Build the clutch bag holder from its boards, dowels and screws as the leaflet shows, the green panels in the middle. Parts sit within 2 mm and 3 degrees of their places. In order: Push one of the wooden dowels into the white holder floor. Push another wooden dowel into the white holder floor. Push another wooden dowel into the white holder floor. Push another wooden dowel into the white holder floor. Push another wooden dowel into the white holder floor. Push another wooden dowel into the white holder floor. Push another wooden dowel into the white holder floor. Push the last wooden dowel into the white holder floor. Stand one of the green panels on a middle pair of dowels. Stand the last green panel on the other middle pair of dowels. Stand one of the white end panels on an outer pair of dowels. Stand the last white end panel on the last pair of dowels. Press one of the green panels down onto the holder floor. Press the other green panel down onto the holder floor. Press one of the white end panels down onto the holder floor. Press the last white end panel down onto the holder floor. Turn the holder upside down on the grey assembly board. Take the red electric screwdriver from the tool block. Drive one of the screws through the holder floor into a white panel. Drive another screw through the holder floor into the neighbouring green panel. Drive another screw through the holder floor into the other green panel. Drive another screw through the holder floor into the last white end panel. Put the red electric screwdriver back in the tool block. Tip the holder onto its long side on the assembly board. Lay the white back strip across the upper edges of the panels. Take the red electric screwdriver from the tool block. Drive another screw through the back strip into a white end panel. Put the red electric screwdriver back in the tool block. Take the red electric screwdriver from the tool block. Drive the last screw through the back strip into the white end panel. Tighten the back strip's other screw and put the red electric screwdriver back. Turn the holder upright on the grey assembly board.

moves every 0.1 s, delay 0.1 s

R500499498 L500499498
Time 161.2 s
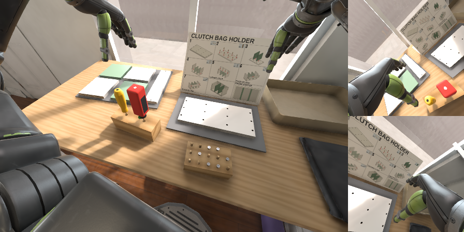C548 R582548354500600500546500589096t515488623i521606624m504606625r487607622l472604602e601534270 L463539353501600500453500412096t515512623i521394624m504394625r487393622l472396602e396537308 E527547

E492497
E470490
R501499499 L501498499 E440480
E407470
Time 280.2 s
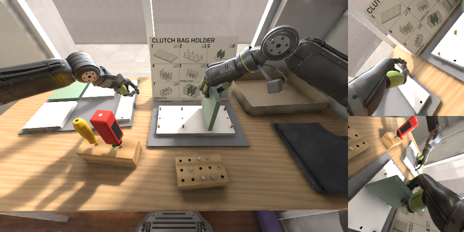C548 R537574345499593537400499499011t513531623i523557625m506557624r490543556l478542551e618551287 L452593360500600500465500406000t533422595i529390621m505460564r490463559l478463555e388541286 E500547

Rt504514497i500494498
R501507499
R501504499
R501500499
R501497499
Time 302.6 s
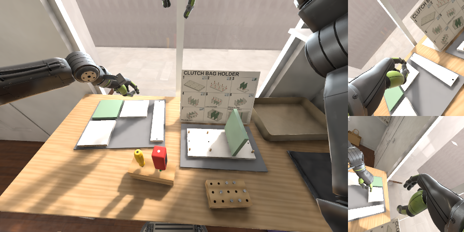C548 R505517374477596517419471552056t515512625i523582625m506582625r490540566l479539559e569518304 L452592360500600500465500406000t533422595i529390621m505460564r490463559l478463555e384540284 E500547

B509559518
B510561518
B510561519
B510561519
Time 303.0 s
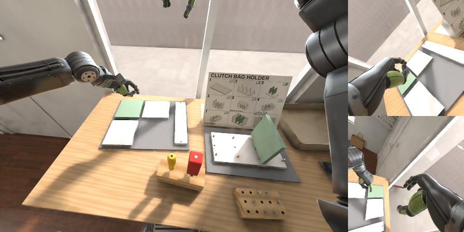C548 R505517374477596517419471552056t515512625i523582625m506582625r490540566l479539559e573518303 L453593360500600500465500406000t533422595i529390621m505460564r490463559l478463555e388540285 E500547

B510560518
B509559518
B509556517
B509553516
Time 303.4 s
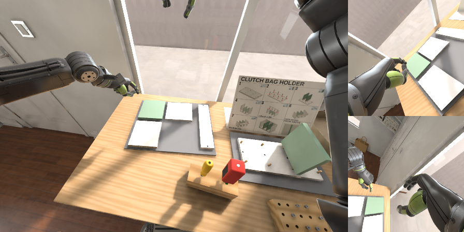C548 R505517374477596517419472552056t515512625i523582625m506582625r490540566l479539559e574518303 L453593359500600500465500406000t533422595i529390621m505460564r490463559l478463555e388540284 E500547

B508549515
B507544514
B506539512
B506534511
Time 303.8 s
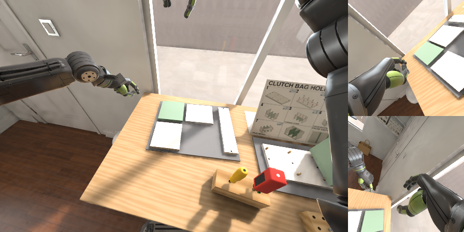C548 R506517374477596517419472552056t515512625i523582625m506582625r490540566l479539559e572518304 L453593359500600500465500406000t533422595i529390621m505460564r490463559l478463555e387540284 E500547

B505529509
B504522507
B503515504
B501509503
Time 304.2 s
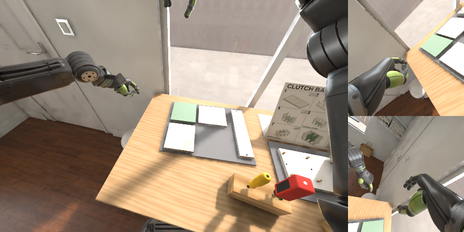C548 R506517374477596517419472552056t515512625i523582625m506582625r490540566l479539559e574518303 L453593359500600500465500406000t533422595i529390621m505460564r490463559l478463555e389540285 E500547

hold
hold
hold
hold
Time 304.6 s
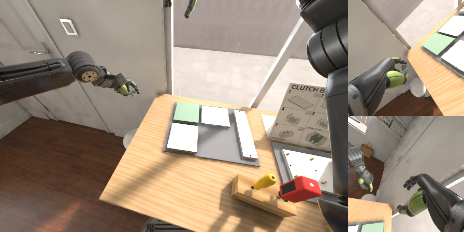C548 R506516374477596517419471552056t515512625i523582625m506582625r490540566l479539559e574518303 L453592360500600500465500406000t533422595i529390621m505460564r490463559l478463555e388540285 E500547

hold
hold
hold
hold
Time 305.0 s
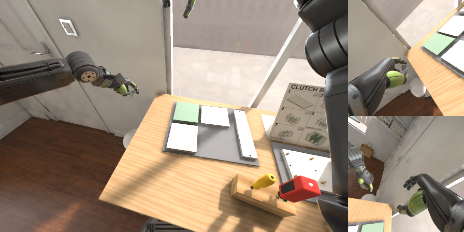C548 R505517374477596517419472552056t515512625i523582625m506582625r490540566l479539559e573518303 L453593360500600500465500406000t533422595i529390621m505460564r490463559l478463555e388540285 E500547

hold
R505510500499502501500 L505503502500503500500
R509523503498504503500 L508508505500506500500
R514536507497505503500 L512513509500507500500
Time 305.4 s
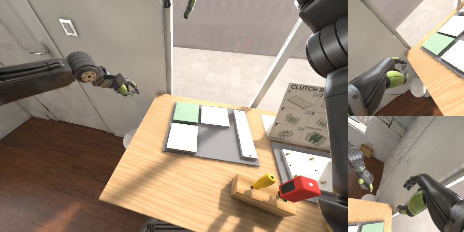C548 R506518374477596517420471553056t515512625i523582625m506582625r490540566l479539559e575519304 L453593360500600500463500407000t533422595i529390621m505460564r490463559l478463555e389541285 E500547

R517543509497505503500 L515516511500507500500
R518547509497505503500e526528500 L516517511500507499500
R517548508497505503500e524526498 L515517511501507499500
R517547507498504503500 L515517511501506500500
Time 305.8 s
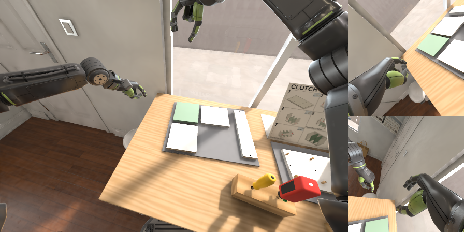C548 R512539379473595515427470561056t515511625i523582625m506582625r490540566l479539559e589533304 L459601366501600500452500412000t533422595i529390621m505460564r490463559l478463555e394545292 E500547

R517547507498504503500 L515517511500506500500
R517547508498504502500 L515517511500506500500
R516548508497504502500 L515517511501506500500
R516548508497504503500 L515517511501506499500
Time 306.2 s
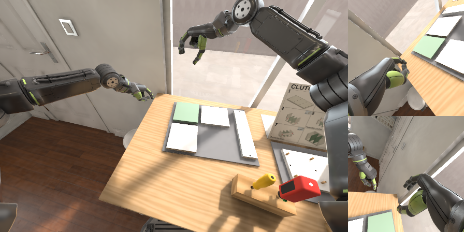C548 R519557382471595513431469566056t515511625i523582625m506582625r490540566l479539559e594543304 L465608370501600499445500416000t533422595i529390621m505460564r490463559l478463555e399548297 E500547

R517547508498504503500e509523497 L514517511500506499500
R517547508498504502500 L514517512500506500500
R517547508498504502500 L515517512501505500500
R516548508498504502500 L515518511501505499500
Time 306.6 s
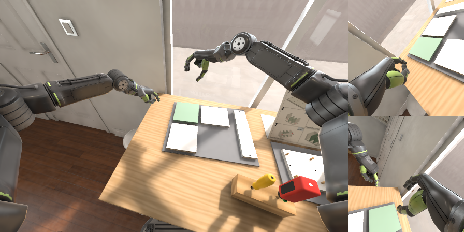C548 R527582387467594511437470572056t515511625i523582625m506582625r490540566l479539559e599557301 L472617377501600499437500422000t533422595i529390621m505460564r490463559l478463555e408556303 E500547

R516547508498505502500 L514517511500506499500
R516547508498505502500 L514517511500506500500
R516547508498504503500 L514517511501506500500
R516547508498504503500e492524499 L514517511501506500500
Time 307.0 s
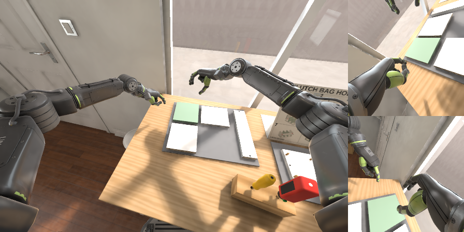C548 R533601390465593510443470576056t515511625i523582625m506582625r490540566l479539559e599566300 L478624382502600499431501427000t533422595i529390621m505460564r490463559l478463555e415561306 E500547

R516547508498505502500 L514517512500506500500
R515546508498505502500 L514517511500507500500
R515545507497505503500 L513517510501507500500
R512536505498505503500 L510513508501507500500
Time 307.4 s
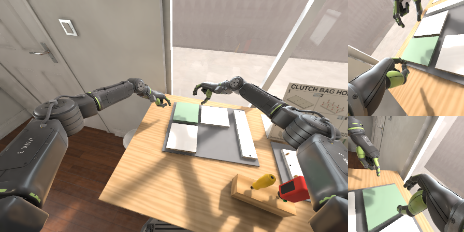C548 R540624395461592509450471581056t515511625i523582625m506582625r490540566l479539559e593580300 L485633388502600499423501436000t533422595i529390621m505460564r490463559l478463555e430571310 E500547

R508524503498505502500 L507508505500506499500
R503511501499503501500 L503503501
hold
hold
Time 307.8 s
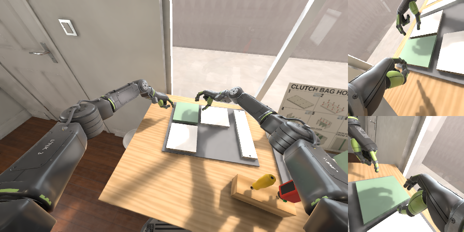C548 R543634397459591509455471585056t515511625i523582625m506582625r490540566l479539559e590583300 L488637391503600499419502441000t533422595i529390621m505460564r490463559l478463555e437574311 E500547

hold
hold
hold
hold
R498497498 L499498498
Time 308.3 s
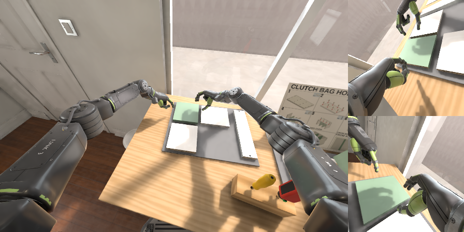C548 R544634397459591509455471585056t515511625i523582625m506582625r490540566l479539559e590583300 L487637391503600499419502441000t533422595i529390621m505460564r490463559l478463555e437574311 E500547

hold
hold
hold
R493503501 L504503499500501500500
R486508503 L510507499
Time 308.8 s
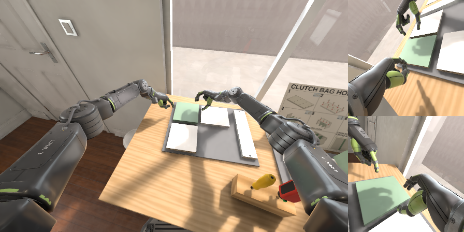C548 R543634397459591509455471585056t515511625i523582625m506582625r490540566l479539559e589583301 L487637391503600499419502441000t533422595i529390621m505460564r490463559l478463555e439574311 E500547

R483511503500501500500 L512510499
R484511503 L510510500
R489511501 L506510499
R495510499 L502508498
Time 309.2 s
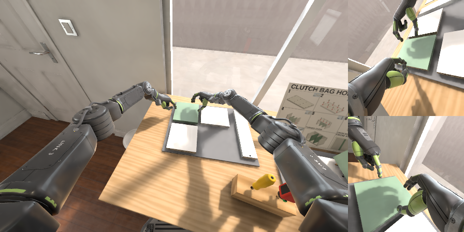C548 R537638399459591509456471585056t515511625i523582625m506582625r490540566l479539559e582585302 L492641392503600499419502442000t533422595i529390621m505460564r490463559l478463555e446576311 E500547

R499505498 L500504497
Rt499500500
hold
L499500497500501501500
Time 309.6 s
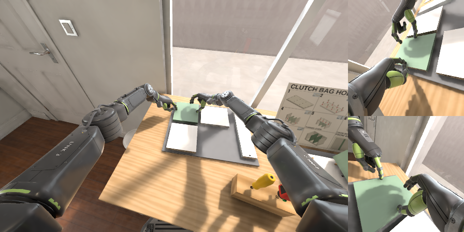C548 R536641400459591509456471585055t516512624i523582625m506582625r490540566l479539559e579586304 L493644392503600499419502442000t533422595i529390621m505460564r490463559l478463555e450577311 E500547

Rt498499500
Rt498499500 L499499498500500500500
Rt498498500
hold
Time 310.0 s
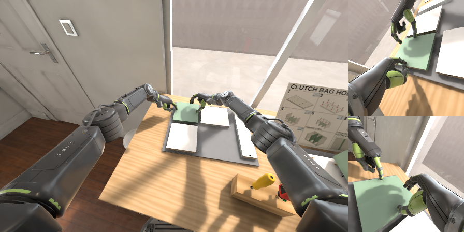C548 R536641400459591509456472585055t516512624i523582625m506582625r490540566l479539559e579586304 L493644392503600499419502442000t533422595i529390621m505460564r490463559l478463555e451577311 E500547

R500501497 L498498497
R508497496t497498500 L492495500i500501500
R516493494 L485492502
R515495495 L488494501
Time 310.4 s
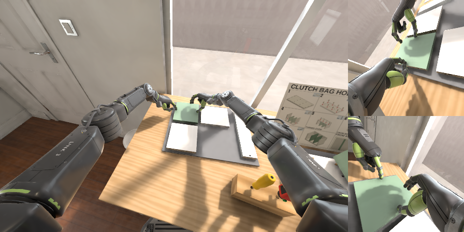C548 R539640399459591509456472585056t514511624i523582625m506582625r490540566l479539559e583586302 L490643393503600499418502442000t533422595i529390621m505460564r490463559l478463555e450577311 E500547

R507501496t501500500 L493500498
R501508497t502501500 L498504495
R498510498 L499505494
R492510498 L500504496e514501499
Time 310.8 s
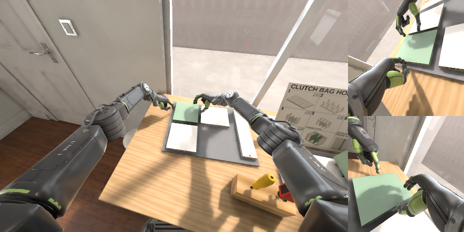C548 R542641399459591510456471585055t516512624i523582625m506582625r490540566l479539559e581587302 L488644393503600499418502442000t533422595i529391621m505460564r490463559l478463555e452577311 E500547

R489503500 L502501497e519499499
R489498500 L505497496e505499500
R492496499 L503497495e491501500
R493497498 Le492502500
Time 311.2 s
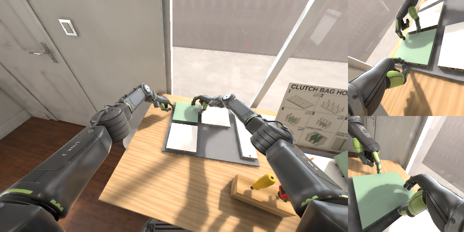C548 R538644399459591509456472585058t513509624i523582625m506582625r490540566l479539559e578587303 L489645393502600499419502442000t533422595i527393622m505460564r490463559l478463555e454577310 E500547

Rt503503500
Rt504504500 L501498495
Rt504505500 Li503496499
Rt505506501
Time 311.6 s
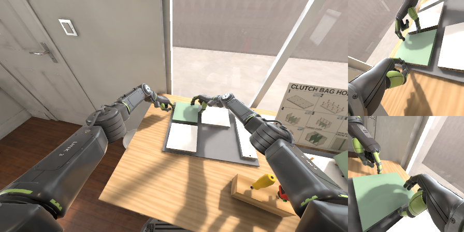C548 R538644399460591509456472585059t512508624i523582625m506582625r490540566l479539559e578587303 L489645393503600500419502442000t533422595i527394622m505460564r490463559l478463555e453577310 E500547

L500498496i504494498
Rt506507501 L497498496i504494498e517499500
Rt506507500 L494498496i504493497e522497499
Rt506506500 L497496496e508498500
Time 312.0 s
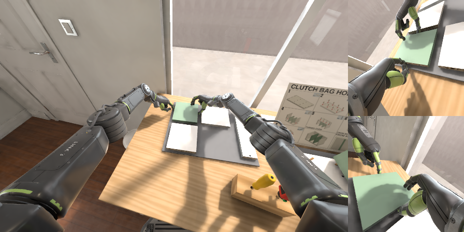C548 R538644399460591509456472585057t514510625i523582625m506582625r490540566l479539559e578587303 L488645393503600499419502442000t533422595i528392622m505460564r490463559l478463555e458577310 E500547

L502495496i503494497e492501501
L506495496e491501501
L508496495
L508496494
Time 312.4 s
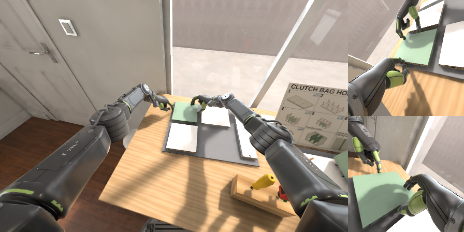C548 R538644399460591509456472585056t515512625i523582625m506582625r490540566l479539559e578587303 L488645394502600499419501441000t533422595i528392622m505460564r490463559l478463555e455577310 E500547

Li504492497
hold
Rt505506499 Li505491496
hold
Rt505507500 Li505491496
R495495498t506507500 L502497495i506491496
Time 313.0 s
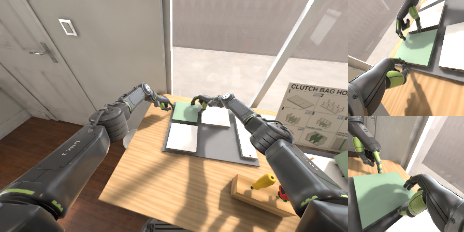C548 R538644399460591509456472585057t514510624i523582625m506582625r490540566l479539559e578587303 L489645394502600499419501441000t533422595i528392622m505460564r490463559l478463555e455576310 E500547

R494493498t506508500 L501497495i506491496
R494489498500500500500 Li506491496
R494486498
R494482498500501499500t507509500e507489502
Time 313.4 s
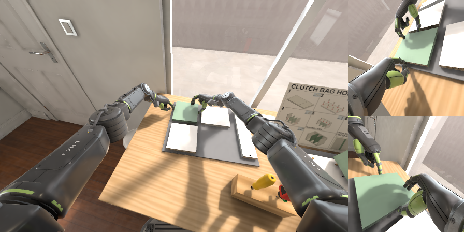C548 R538641399460591509455472585058t514510624i523582625m506582625r490540566l479539559e580586302 L488645394502600499419501441000t533422595i529390622m505460564r490463559l478463555e455577310 E500547

R492479498500501498500 Li505491495e501500500
R491475499500500498500
R488474499499500498500t507509500 L503497494i506491495
R486473500499501498500t507509500
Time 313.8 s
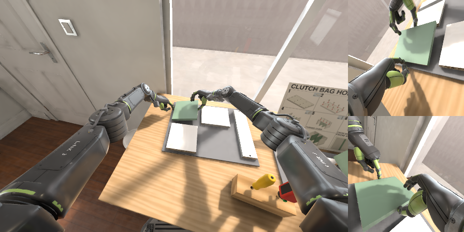C548 R536632399464593509455475585057t514510624i523582625m506582625r490540566l479539559e585580303 L488645394502600499419501441000t533422595i529390621m505460564r490463559l478463555e455577310 E500547

R485473500500500498500t507509500 L504497494
R483473500500500497500
R481474501499501497500t508509500 L504498493i506491496
R479476501499500497500
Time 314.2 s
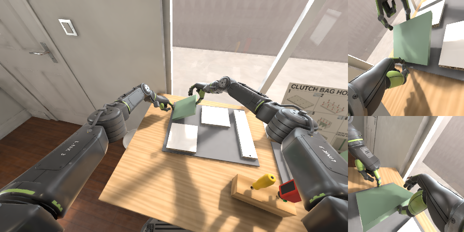C548 R532623400469595508453477586056t515511624i523582625m506582625r490540566l479539559e586574305 L488645394502600499419501441000t533422595i529390621m505460564r490463559l478463555e454577310 E500547

R477479501500500497500t507509500
R476482501500501498500t506508500e484486508
R477485501500501498500t504507500e482487508 L504497495
R477488501500500497500e479489507 L503497495i506492496
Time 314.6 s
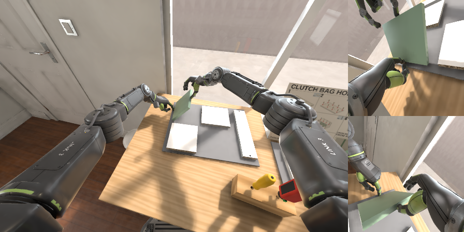C548 R524614402473596507453480586053t518514625i523582625m506582625r490540566l479539559e581567308 L488646393502600499419501441000t533422595i529390621m505460564r490463559l478463555e452577311 E500547

R478491501500500497500t502504500 L501497496i505493496
R479493502500500498500t501502500 L499498496
R480494502500500498500t499500500 L499497496i503496498
R481496501500501498500t498498500 L497496496i502496498
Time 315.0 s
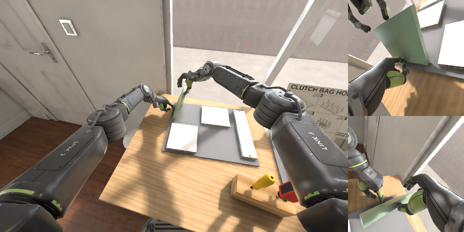C548 R514610403477597506451483586050t520517625i523582625m506582625r490540566l479539559e571562312 L487645393503600499419502442000t533422595i532385619m505460564r490463559l478463555e453577310 E500547

R484497501500501498500t497497500 L497495496i501497498
R486498500t497497500 L496496497i500498499
R487498500500500499500t498497500 L495496497
R489499500500500499500t498497499 L497496497i497506503
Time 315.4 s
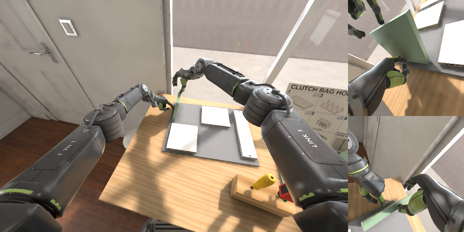C548 R508609404479598506452485586053t516514625i523582625m506582625r490540566l479539559e563561313 L486644393503600499418502442000t533422595i532383618m505460564r490463559l478463555e451577311 E500547

R491499499501500499500t499497499 L496497497i497507503
R493499498501500499500t499497500 L497497497i497506503
R494499499500500499500
R496499498
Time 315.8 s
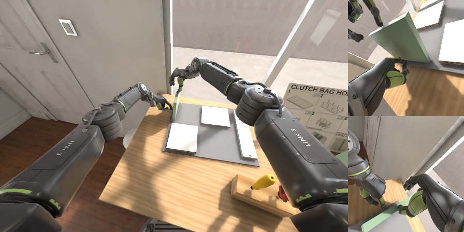C548 R504609405481598506451485586055t515512624i523582625m506582625r490540566l479539559e558561313 L485644394503600499419502442000t533422595i529390621m505460564r490463559l478463555e451576311 E500547

R498500497t500498500
hold
R500500498
hold
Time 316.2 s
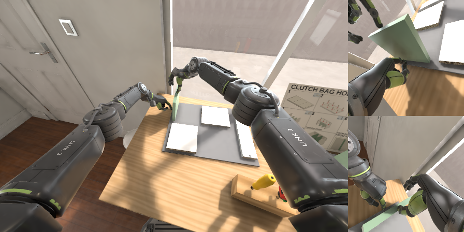C548 R504609405481598506451486586056t515511624i523582625m506582625r490540566l479539559e557561313 L485644394503600499418502442000t533422595i529390622m505460564r490463559l478463555e451576311 E500547

L499498496
hold
hold
hold
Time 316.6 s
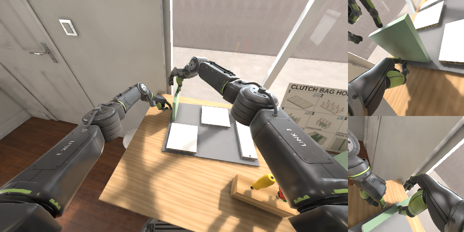C548 R504609405481598505451486586056t515511624i523582625m506582625r490540566l479539559e557561313 L484644394503600499418502442000t533422595i529390622m505460564r490463559l478463555e451576311 E500547

Rt500499501
R501496497 L499493497
R501491497 L496485497
R501486497 L493479498
R500484497t500501500 L492478497
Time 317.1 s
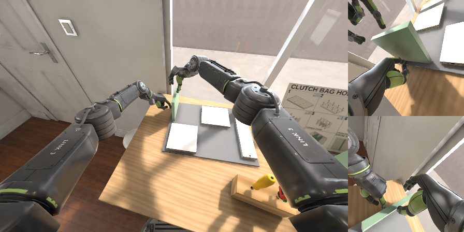C548 R504607405481598505451486586057t515510625i523582625m506582625r490540566l479539559e557560313 L483640394503600499418502442000t533422595i529390622m505460564r490463559l478463555e446575311 E500547

R500487497 L495482497
R500493497 L497491497
L500497497
hold
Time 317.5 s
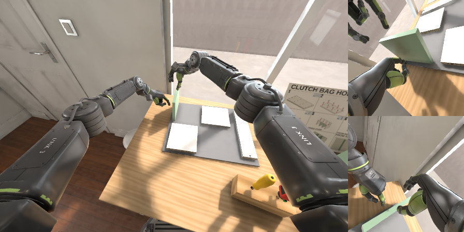C548 R504603405481598506451485586056t515511625i523582625m506582625r490540566l479539559e558558313 L481635394503600499418502442000t533422595i529390622m505460564r490463559l478463555e440572311 E500547

hold
hold
hold
R502499495 L501498496
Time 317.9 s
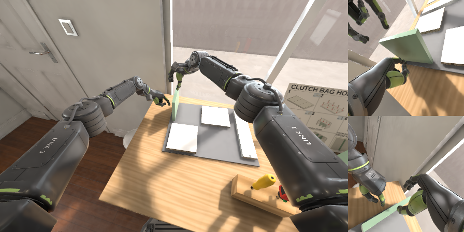C548 R504603405481598506451485586056t515511625i523582625m506582625r490540566l479539559e558558313 L482635394503600499418502442000t533422595i529390622m505460564r490463559l478463555e440572311 E500547

hold
hold
hold
Lt500501501
Lt499511513i499501501m500501509
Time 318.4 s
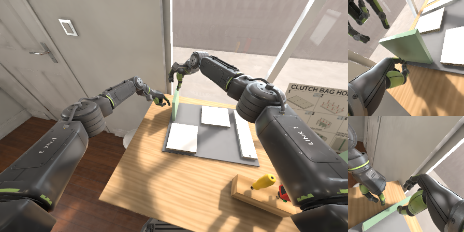C548 R504603405481598506451485586056t515511625i523582625m506582625r490540566l479539559e560558313 L482635394503600499418502442000t533422595i529390622m505460564r490463559l478463555e439572311 E500547

Lt495536528i497502502m500494535r500499501
Lt490561529i496504502m500469554r500499503l501500501
Lt487568517i496503502m500435548r500498506l501499503
Lt487555502i498502501m501442524
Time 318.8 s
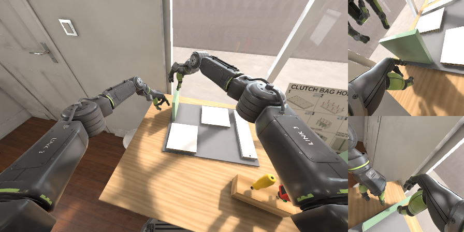C548 R504603404481598506451485586056t515511625i523582625m506582625r490540566l479539559e560558313 L482635394503600499418502442054t524480627i525394624m505429621r490462562l479462556e439572311 E500547

Lt492532496m502466504
Lt496514496m501488499r500499501l500500501
Lr500499501l500500501
R501495496 L500494497501501500500t499489501i500509501m500510500l500499502
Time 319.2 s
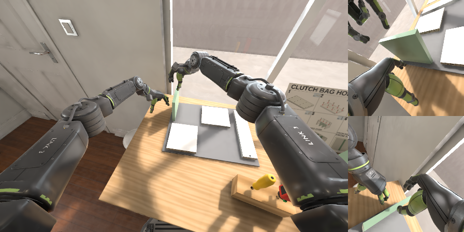C548 R504603404481598506451485586056t515511625i523582625m506582625r490540566l479539559e560558313 L482635394503600499418502442096t515512623i524394624m507394626r490460565l479462558e439572311 E500547

R503485495500501499500 L501483498503503501500t500485501i500512501
R509475491499502498500e514482500 L502470500506506501500t500487501i500513501m500511500
R518469481499503497500 L503457502508510502500t500492500i500511500m500511500
R528471471498504496500 L506450503510512502500t500490500i500511500m500512500
